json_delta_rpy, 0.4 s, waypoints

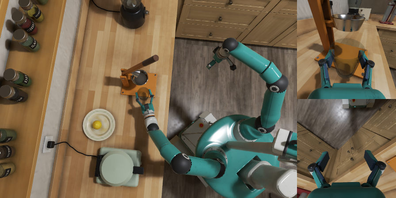R 524 -197 159, 0 0 -100, 0 100 0, 96. L 660 238 89, 89 -42 -18, -42 -91 0, 68. Camera 436 389 1373, 13 -12 -98, -63 -77 1

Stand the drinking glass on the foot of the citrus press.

{"right": {"position": {"x": -0.2, "y": -0.2, "z": 0.2}}, "left": {"position": {"x": 52.1, "y": -23.2, "z": -5.0}, "rotation": {"roll": 0.0, "pitch": -0.2, "yaw": -0.7}, "grip": 0.61}}
